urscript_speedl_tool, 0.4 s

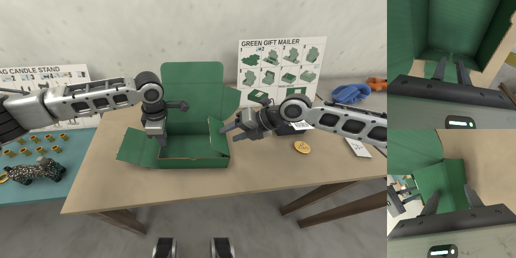R 126 396 322, -60 77 21, 79 61 1, 59. L -108 408 313, 0 100 1, 1 1 -100, 26. Base. Head 0 49. Camera 485, 0 75 66, 100 0 0

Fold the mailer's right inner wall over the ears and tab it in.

speedl(in_tool([0.006, -0.010, 0.062, -1.06, 0.34, -0.33]), a=5) # right
rq_move(125) # right
speedl(in_tool([0.000, 0.000, 0.000, 0.00, 0.00, 0.00]), a=5) # left
rq_move(190) # left
set_base([0.000, 0.000, 0.000])
set_head([0.00, 0.00])
